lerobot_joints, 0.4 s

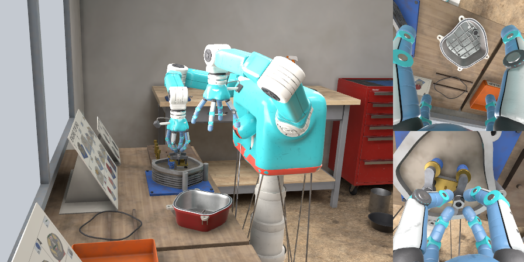R joints 95 39 -80 110 97 -82 -150, 379 -64 958, 0 0 -100, -51 -86 0, 22, tips 0 -18 123, 18 0 123, 0 17 123, -18 0 123. L joints 116 81 -76 128 -52 94 -132, 299 240 1139, -1 1 -100, -90 43 1, 126, tips 0 73 123, 73 0 123, 0 -73 123, -73 0 123. Torso joints 424. Base. Camera 600 1528 1469, -18 -95 -26, -98 17 3
{"right_j1.pos": 95.0, "right_j2.pos": 38.7, "right_j3.pos": -80.3, "right_j4.pos": 109.8, "right_j5.pos": 97.0, "right_j6.pos": -81.8, "right_j7.pos": -149.8, "right_grip.pos": 17, "right_thumb_x.pos": 0.0, "right_thumb_y.pos": -18.2, "right_thumb_z.pos": 122.8, "right_index_x.pos": 18.0, "right_index_y.pos": 0.0, "right_index_z.pos": 123.3, "right_middle_x.pos": 0.0, "right_middle_y.pos": 17.2, "right_middle_z.pos": 123.0, "right_ring_x.pos": -17.6, "right_ring_y.pos": 0.0, "right_ring_z.pos": 123.0, "left_j1.pos": 115.9, "left_j2.pos": 80.9, "left_j3.pos": -76.0, "left_j4.pos": 128.0, "left_j5.pos": -52.5, "left_j6.pos": 94.1, "left_j7.pos": -132.3, "left_grip.pos": 100, "left_thumb_x.pos": 0.0, "left_thumb_y.pos": 72.7, "left_thumb_z.pos": 123.1, "left_index_x.pos": 72.8, "left_index_y.pos": 0.0, "left_index_z.pos": 123.1, "left_middle_x.pos": 0.0, "left_middle_y.pos": -72.8, "left_middle_z.pos": 123.1, "left_ring_x.pos": -72.8, "left_ring_y.pos": 0.0, "left_ring_z.pos": 123.1, "t1.pos": 424.0, "forward.pos": 0.0, "left.pos": 0.0, "turn_left.pos": 0.0}

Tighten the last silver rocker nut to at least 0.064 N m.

{"right_j1.pos": 94.4, "right_j2.pos": 38.6, "right_j3.pos": -79.6, "right_j4.pos": 109.9, "right_j5.pos": 96.5, "right_j6.pos": -82.4, "right_j7.pos": -160.2, "right_grip.pos": 18, "right_thumb_x.pos": 0.0, "right_thumb_y.pos": -18.2, "right_thumb_z.pos": 122.8, "right_index_x.pos": 17.5, "right_index_y.pos": 0.0, "right_index_z.pos": 123.3, "right_middle_x.pos": 0.0, "right_middle_y.pos": 16.9, "right_middle_z.pos": 122.6, "right_ring_x.pos": -17.0, "right_ring_y.pos": 0.0, "right_ring_z.pos": 122.9, "left_j1.pos": 115.9, "left_j2.pos": 80.9, "left_j3.pos": -76.0, "left_j4.pos": 128.0, "left_j5.pos": -52.5, "left_j6.pos": 94.0, "left_j7.pos": -132.2, "left_grip.pos": 100, "left_thumb_x.pos": 0.0, "left_thumb_y.pos": 72.7, "left_thumb_z.pos": 123.1, "left_index_x.pos": 72.8, "left_index_y.pos": 0.0, "left_index_z.pos": 123.1, "left_middle_x.pos": 0.0, "left_middle_y.pos": -72.8, "left_middle_z.pos": 123.1, "left_ring_x.pos": -72.8, "left_ring_y.pos": 0.0, "left_ring_z.pos": 123.1, "t1.pos": 424.1, "forward.pos": 0.0, "left.pos": 0.0, "turn_left.pos": 0.0}
